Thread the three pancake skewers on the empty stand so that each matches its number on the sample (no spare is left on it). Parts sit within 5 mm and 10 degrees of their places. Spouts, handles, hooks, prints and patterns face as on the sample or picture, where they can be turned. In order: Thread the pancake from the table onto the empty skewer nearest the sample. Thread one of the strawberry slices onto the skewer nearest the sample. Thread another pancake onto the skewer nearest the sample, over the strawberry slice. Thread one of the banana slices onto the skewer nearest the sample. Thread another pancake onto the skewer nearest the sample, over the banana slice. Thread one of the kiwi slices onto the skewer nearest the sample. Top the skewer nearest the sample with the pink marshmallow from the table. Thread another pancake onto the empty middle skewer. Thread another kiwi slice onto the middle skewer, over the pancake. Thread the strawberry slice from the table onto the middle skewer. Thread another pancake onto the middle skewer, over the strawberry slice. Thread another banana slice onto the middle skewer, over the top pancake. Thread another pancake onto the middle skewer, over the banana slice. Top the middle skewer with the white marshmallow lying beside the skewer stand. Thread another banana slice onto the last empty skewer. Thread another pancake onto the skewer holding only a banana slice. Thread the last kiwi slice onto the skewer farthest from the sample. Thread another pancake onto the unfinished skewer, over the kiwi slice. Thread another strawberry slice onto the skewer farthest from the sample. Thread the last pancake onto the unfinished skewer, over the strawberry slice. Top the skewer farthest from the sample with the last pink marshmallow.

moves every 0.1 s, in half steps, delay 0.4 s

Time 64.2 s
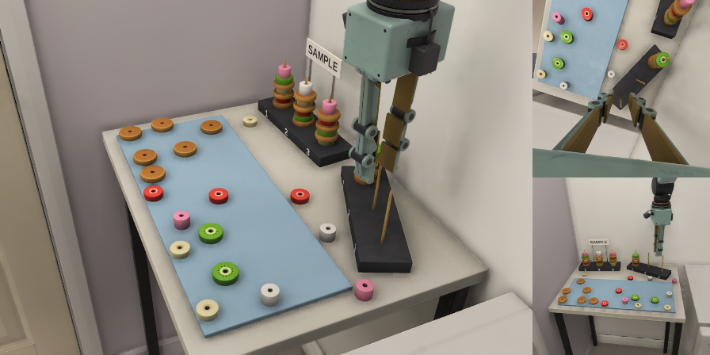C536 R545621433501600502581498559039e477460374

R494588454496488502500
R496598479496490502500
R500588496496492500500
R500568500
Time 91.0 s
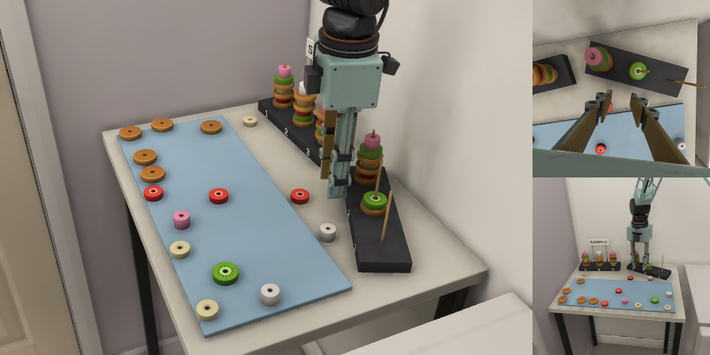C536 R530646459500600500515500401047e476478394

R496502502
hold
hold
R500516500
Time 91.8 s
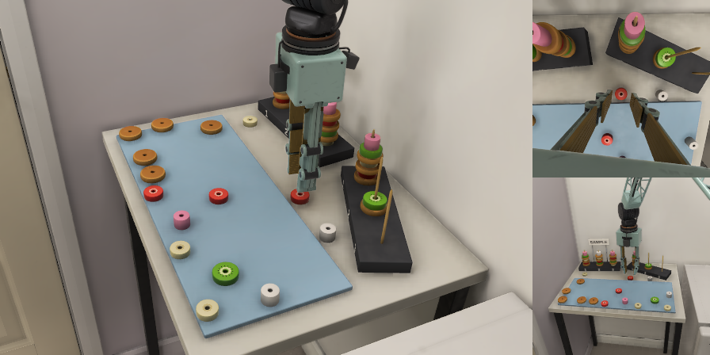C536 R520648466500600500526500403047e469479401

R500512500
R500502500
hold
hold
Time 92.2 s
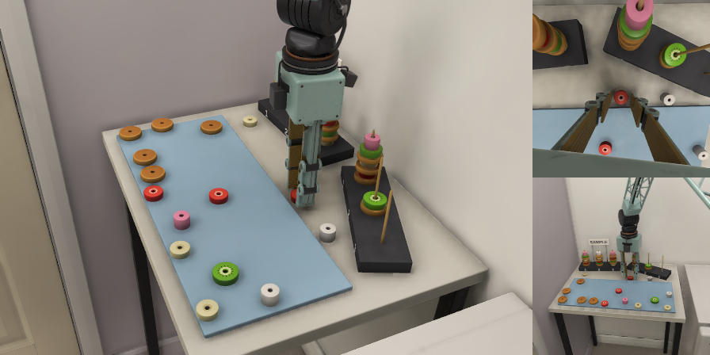C536 R519657466500600499526500403042e471485403

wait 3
R502478499
R505452497
R523424488
R542412481
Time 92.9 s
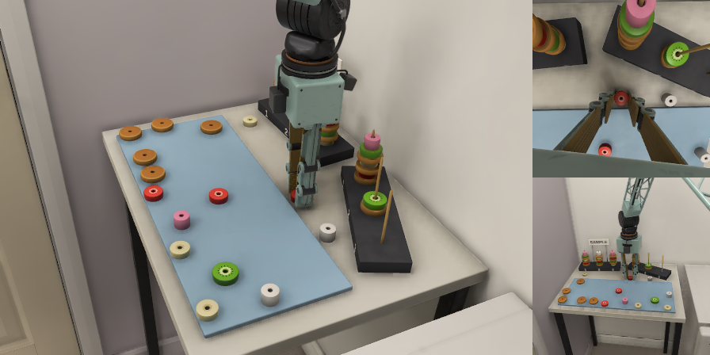C536 R519658466500600500526500403035e471486404

R557408476
R563412473
R568420470
R571426468
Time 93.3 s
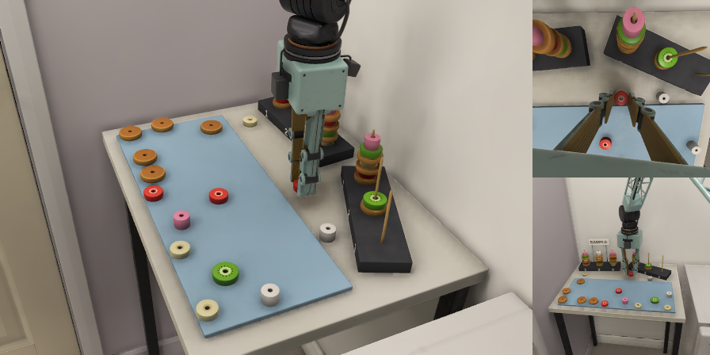C536 R521649465501600500526500403035e470480400

R575444467
R575468467
R558488473
R538500483
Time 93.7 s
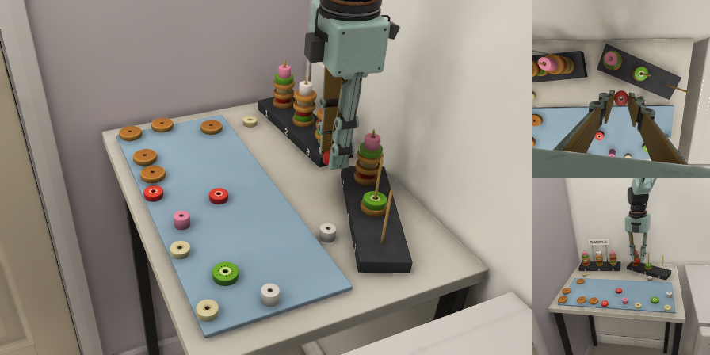C536 R534630459500600500526500403035e473471390

R517504494
hold
hold
hold
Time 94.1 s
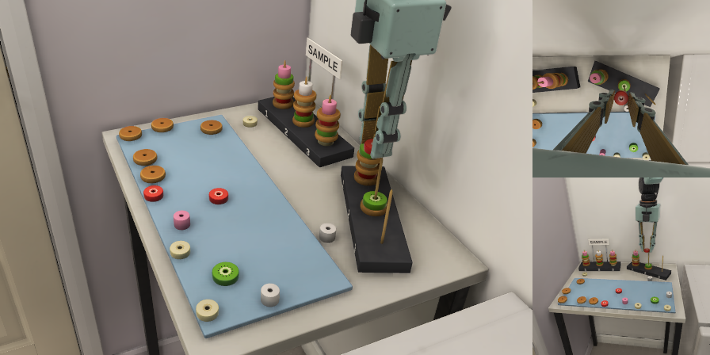C536 R549622453499600500526500403035e479471384

R500500500
R500502500
R500510500
R498520501
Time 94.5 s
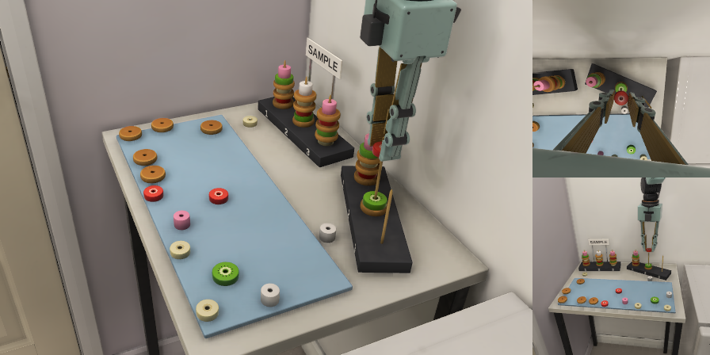C536 R551622452500600500526500403035e481472384

R498522501
R500518500500500500508
R500510500
hold
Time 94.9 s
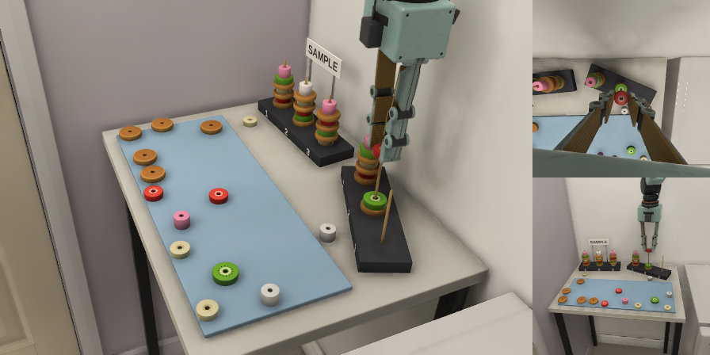C536 R551623452500600500526500403035e481472384

hold
R500494500
R502478499
R502460499500500500473
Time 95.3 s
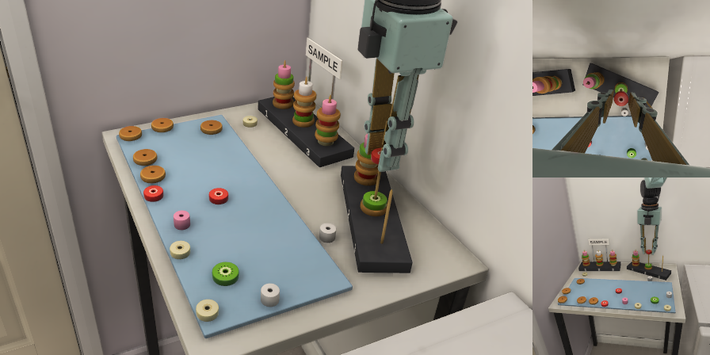C536 R551627452500600500526500403043e481474385

R500464500
R500482500
hold
R500498500
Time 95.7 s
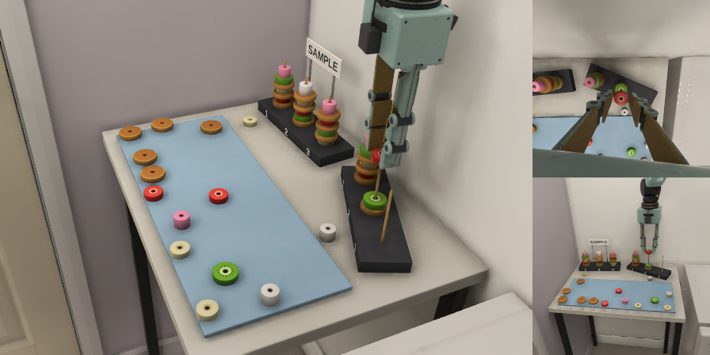C536 R551625452500600500526500403043e481473385

hold
hold
hold
hold
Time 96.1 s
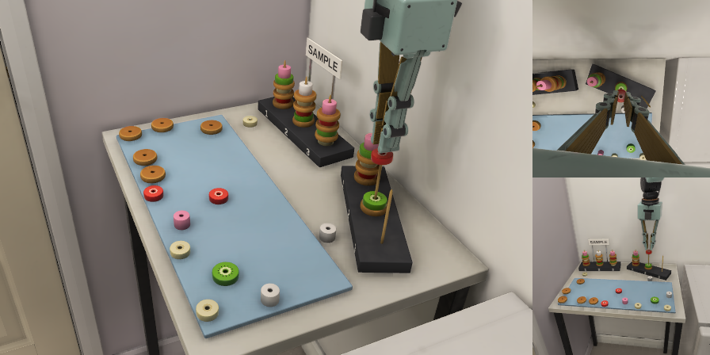C536 R551620452500600500526500403016e480471383

R500518500
R500536500
R500562500
R500576500
R500584500
R500580500
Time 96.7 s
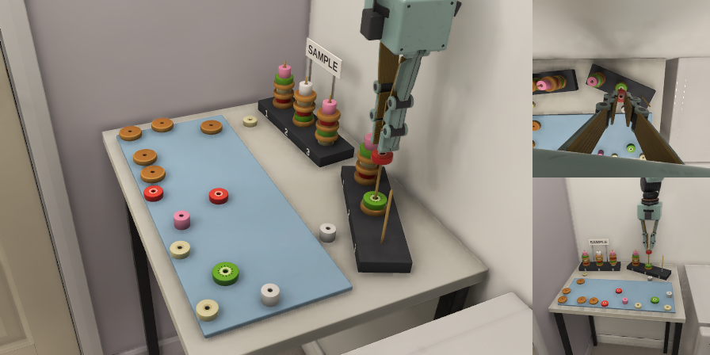C536 R551621452500600500526500403016e480471384

R500558500502500499500
R500538500
R500518500
hold
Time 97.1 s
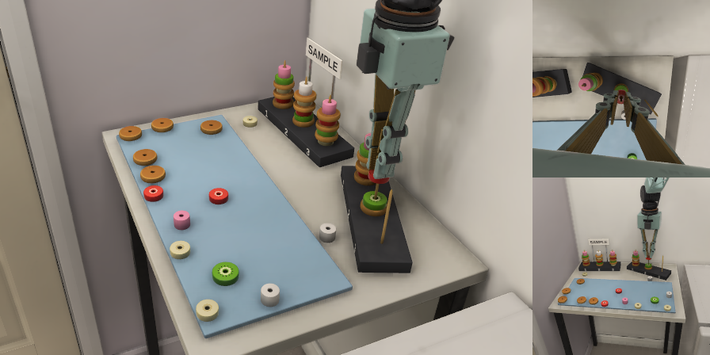C536 R551635452500600499526499403016e484479387

hold
hold
R479490495
R458480492
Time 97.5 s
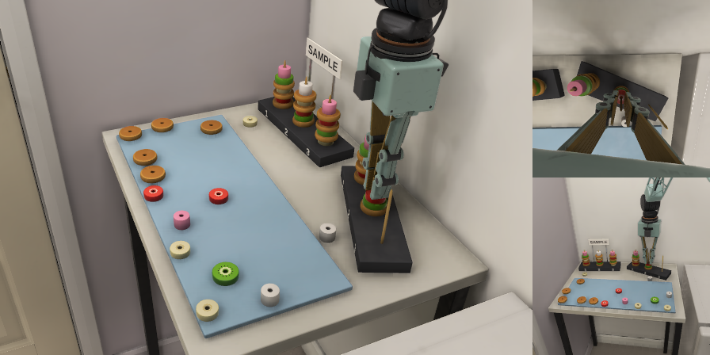C536 R551644452500600500526500403016e486484389

R428478500500502500500
R411490518500504500540
R407502547498504501540
R414504570498506501540
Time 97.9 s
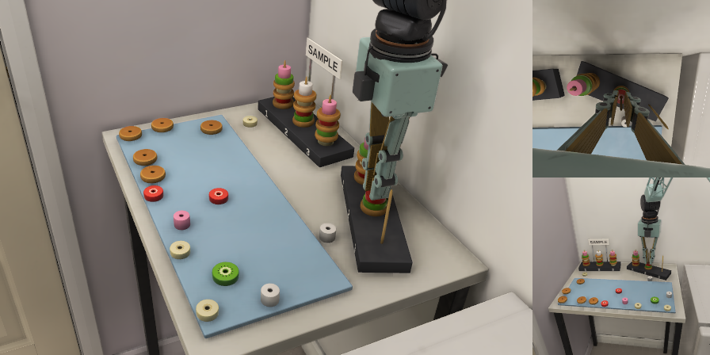C536 R550644452500600500526500403016e485483389

R422510584499508503540
R423510588499508503530
R426510589501508502500
R426510589501508502500
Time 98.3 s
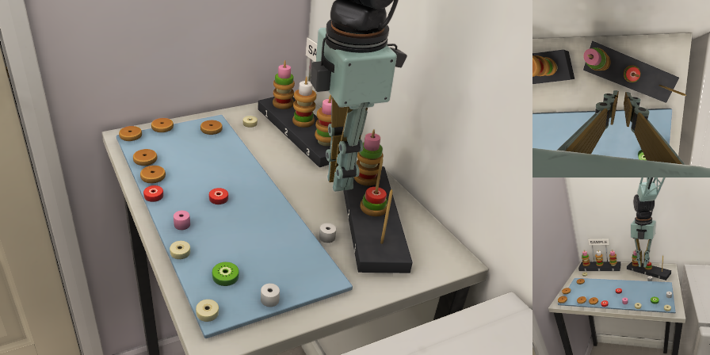C536 R533641455501600501523501403017e475475392

R425508587501508502500
R425510587503506501500
R425510587503506501500
R427508586503508501500
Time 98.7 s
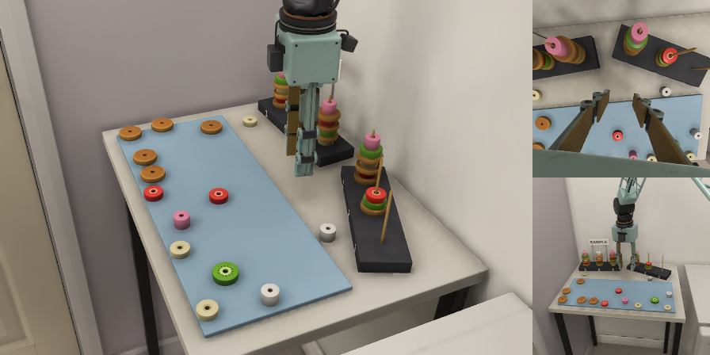C536 R516643474500600499518499402059e465479403

R426510589503508501500
R424512590503508501500
R426510589503506501500
R430508583504506500500
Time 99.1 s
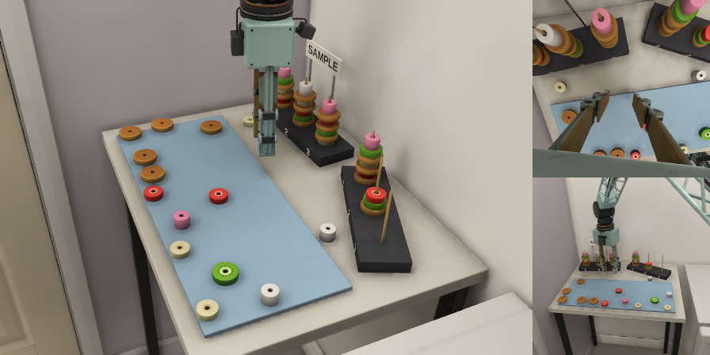C536 R500645492500600499512499401059e455485414

R441508570
R454506555504502500500
R474504533
R489502514
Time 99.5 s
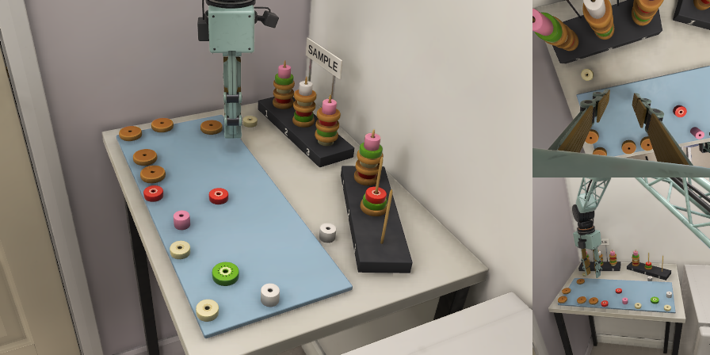C536 R485647511500600498506498400059e445494424

R499500503504500503500
hold
hold
hold
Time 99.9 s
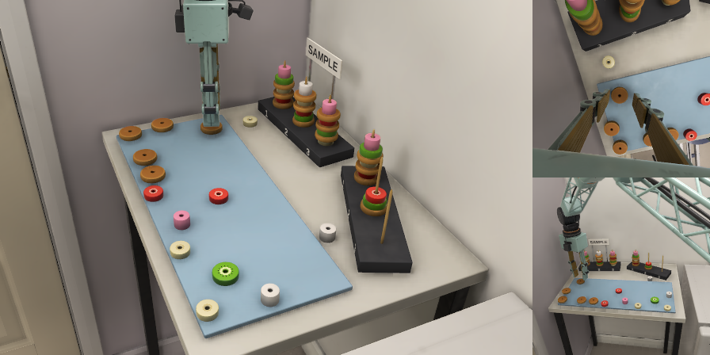C536 R474648523501600499504499400059e438500430

R500514500
R500528500
R500538500
R500532500500502500488
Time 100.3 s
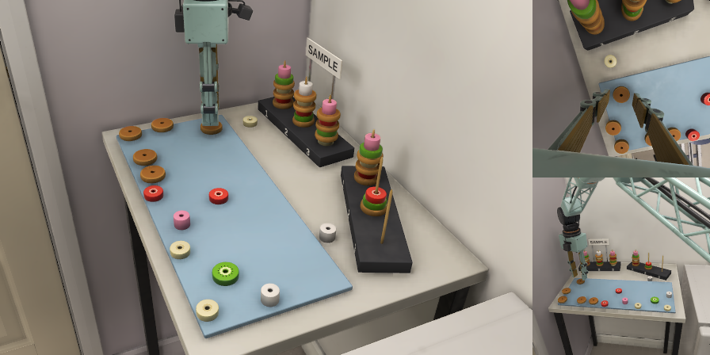C536 R474648523500600500504500400059e438500430

R500520500
hold
R500500500
hold
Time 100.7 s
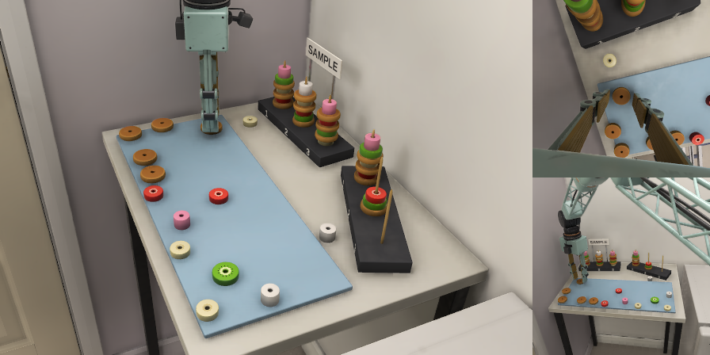C536 R474653523500600500504500400059e439503431

hold
hold
hold
R500500500500500500503
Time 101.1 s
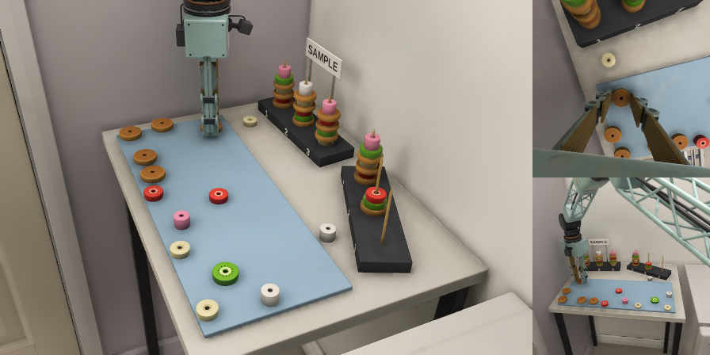C536 R474655523500600500503500400047e439505432

hold
R500500500500500500497
R500500500500500500495
hold
hold
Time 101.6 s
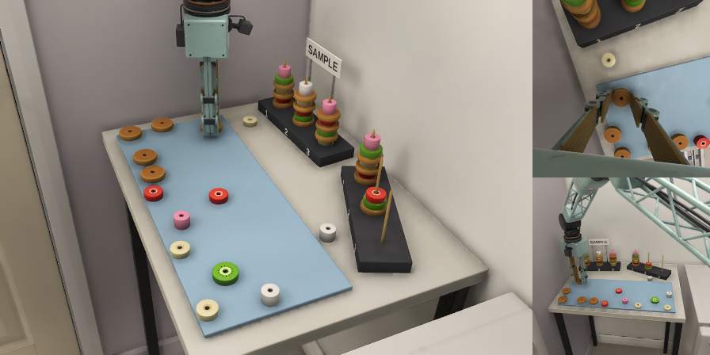C536 R474655523500600500503500400047e439505432

hold
hold
hold
hold
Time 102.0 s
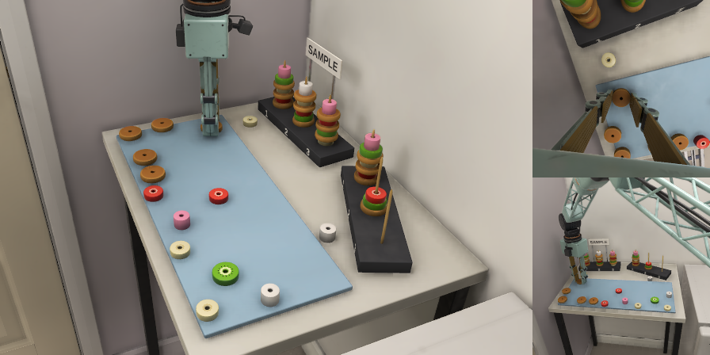C536 R474655523500600500503500400044e439505432

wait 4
R504478498
R509456491
R530442471
R553448451
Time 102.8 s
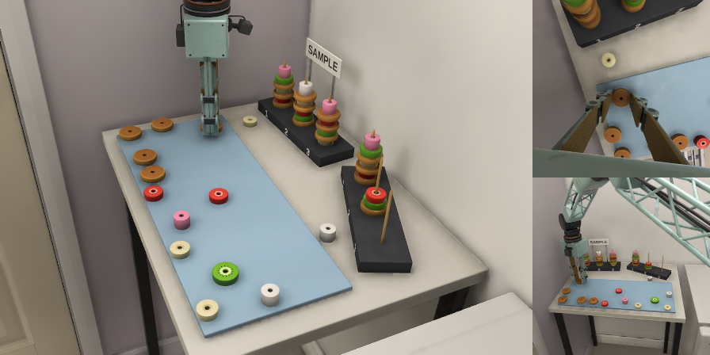C536 R474655523500600500503500400045e439505432

R572456434
R578464429
R579470426
R581470425
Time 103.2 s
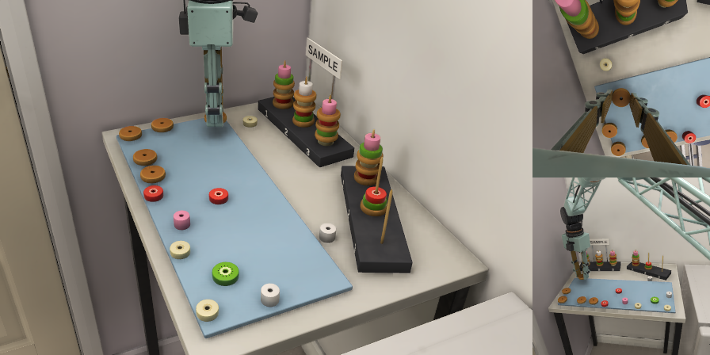C536 R478647519500600501503501400045e440498429

R582470423
R581470425
R579472426
R579468426
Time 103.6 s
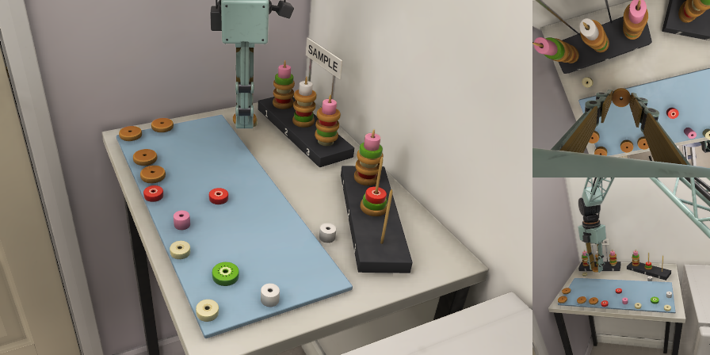C536 R495639504500600501503501400045e449488419

R581470425
R582470427
R579470426
R579472426
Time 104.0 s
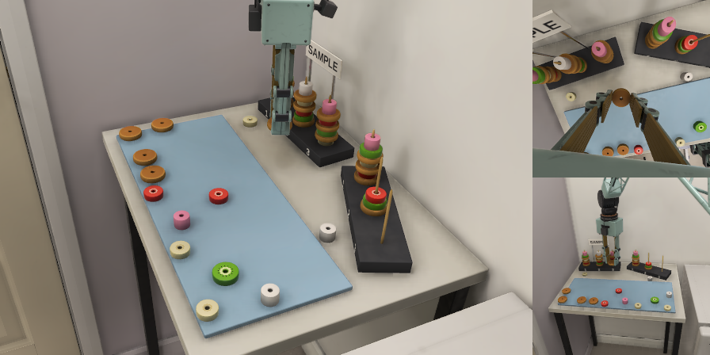C536 R512633488499600501503501400045e459480408

R581472425
R582474427
R577484430
R567492437
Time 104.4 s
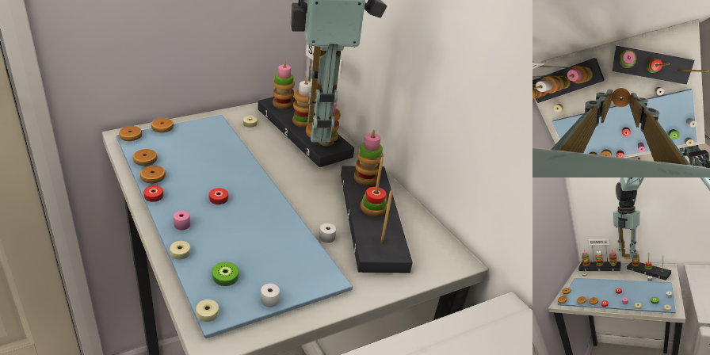C536 R529626472499600501503501400045e468475398

R549500455
R530500471
R512502489
R503502496
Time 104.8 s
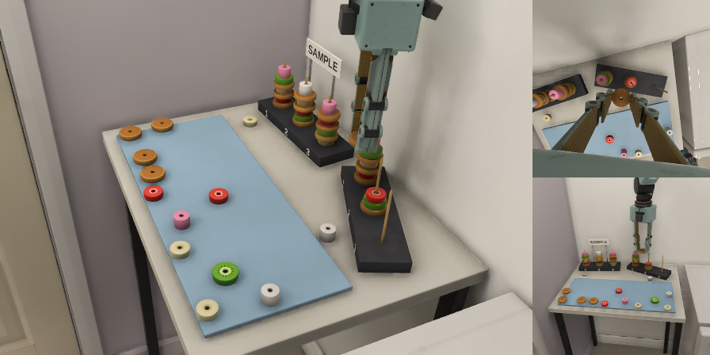C536 R545622457499600501503501400045e477472387

hold
hold
hold
R500510500
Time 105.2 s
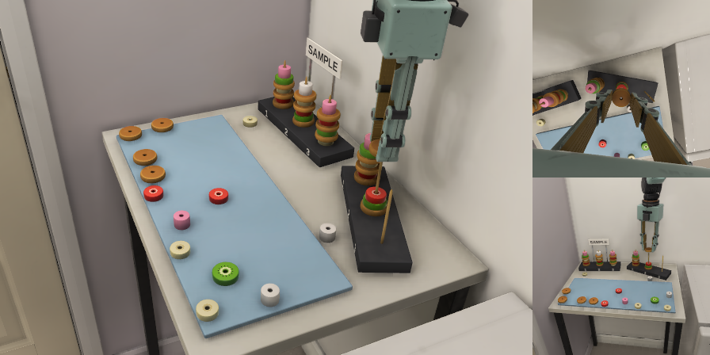C536 R551622452499600501503501400045e481472383

R500520500
R500524500
R500518500500500500509
R500508500
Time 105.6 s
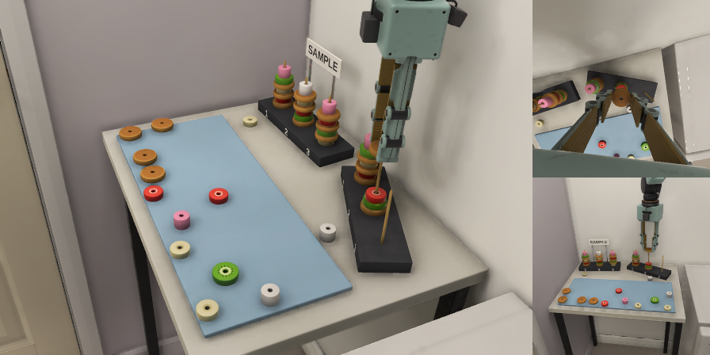C536 R551622452500600500503500400045e481472384

R500504500
hold
R500496500
R500478500
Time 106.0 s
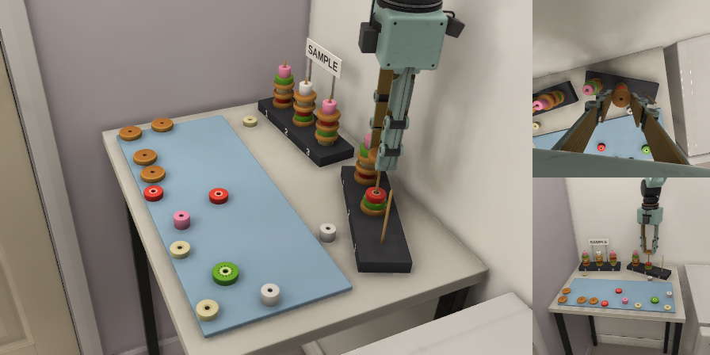C536 R551626452500600500503500400052e482474385

R500460500500500500473
R500462500
R500482500
hold
hold
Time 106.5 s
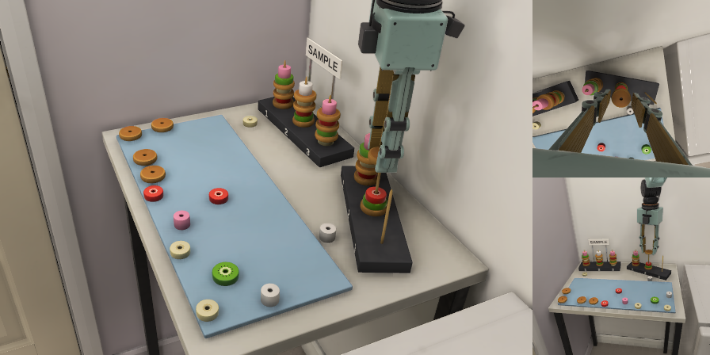C536 R551625452500600500503500400054e481473384

R500500500
hold
hold
hold
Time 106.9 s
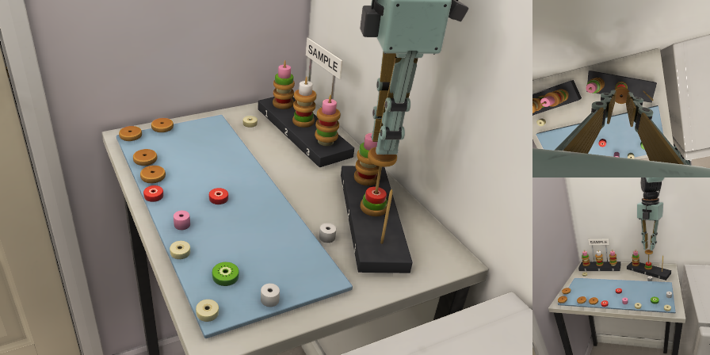C536 R551620452500600500503500400027e480471383

R500516500
R500532500
R500554500
R500564500
R500572500
R500570500
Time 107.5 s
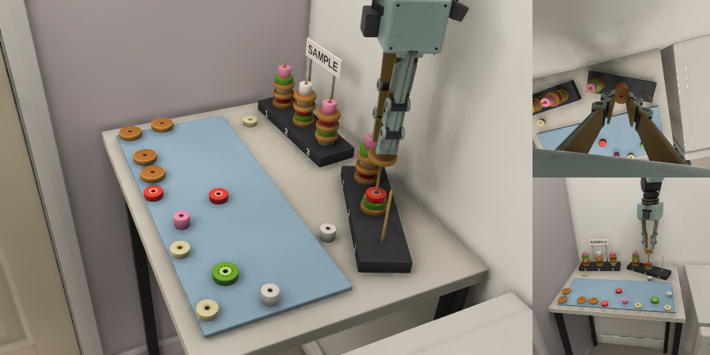C536 R551621452500600500503500400027e480471383

R500552500
R500532500
R500514500
hold
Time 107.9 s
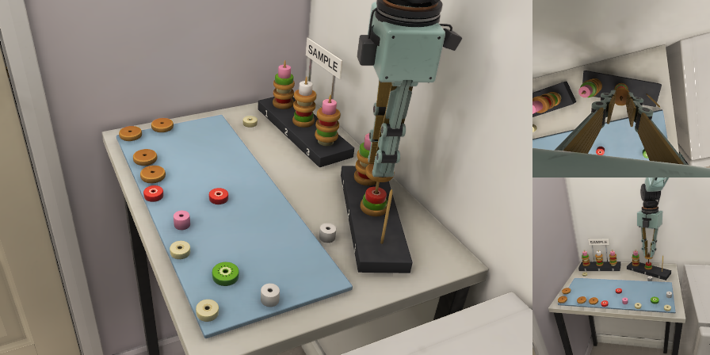C536 R551633452499600500503500400027e483478386

hold
R482490500
R461482497
R433482491
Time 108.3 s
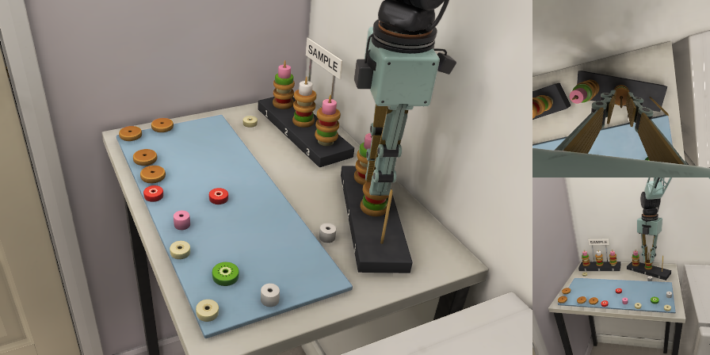C536 R551641452499600500503500400027e485482388

R415494482
R404504474
R403508468498502501517
R402514466
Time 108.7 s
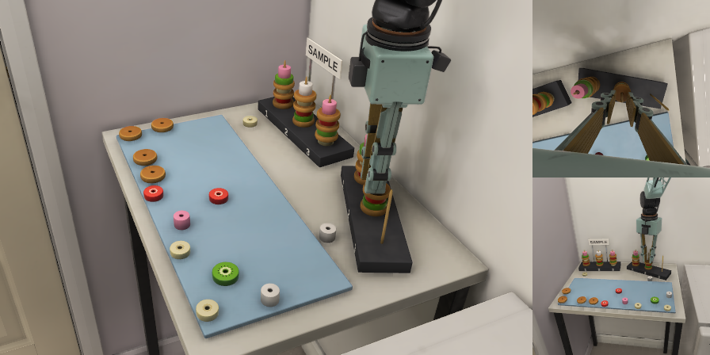C536 R547639452500600500503500400027e483479388

R402514466
R401514465
R401514465499502503500
R401516465
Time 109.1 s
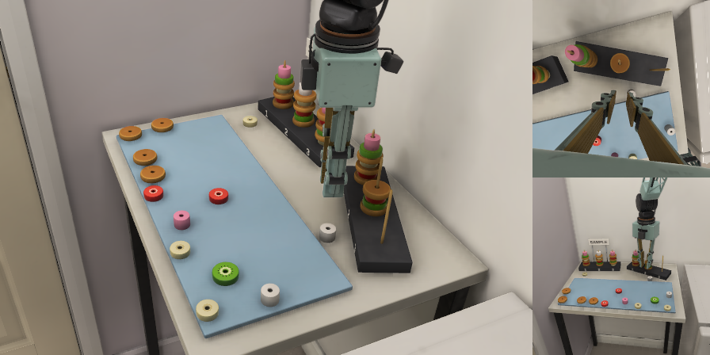C536 R528639447501600501503501400027e473468387

R402514466497502504500
R402514466
R403514468497502504500
R404514465
